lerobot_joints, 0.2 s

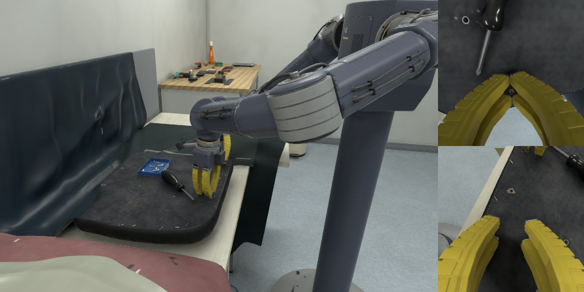R joints 36 30 -53 101 -121 71 -65, 521 3 95, 1 77 -64, 100 1 2, 31. L joints 77 39 -101 103 -132 85 19, 558 199 89, 4 -2 -100, -42 -91 0, 0. Camera 548 957 563, -3 -92 -39, -100 3 1
{"right_j1.pos": 35.8, "right_j2.pos": 29.6, "right_j3.pos": -52.9, "right_j4.pos": 100.8, "right_j5.pos": -121.0, "right_j6.pos": 70.9, "right_j7.pos": -65.3, "right_grip.pos": 28, "left_j1.pos": 76.6, "left_j2.pos": 39.0, "left_j3.pos": -101.5, "left_j4.pos": 102.9, "left_j5.pos": -131.7, "left_j6.pos": 84.7, "left_j7.pos": 18.5, "left_grip.pos": 0}

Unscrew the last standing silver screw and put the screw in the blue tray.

{"right_j1.pos": 35.5, "right_j2.pos": 29.4, "right_j3.pos": -53.0, "right_j4.pos": 100.2, "right_j5.pos": -120.8, "right_j6.pos": 70.9, "right_j7.pos": -65.5, "right_grip.pos": 27, "left_j1.pos": 72.5, "left_j2.pos": 39.6, "left_j3.pos": -96.4, "left_j4.pos": 103.0, "left_j5.pos": -137.2, "left_j6.pos": 90.0, "left_j7.pos": 46.2, "left_grip.pos": 0}
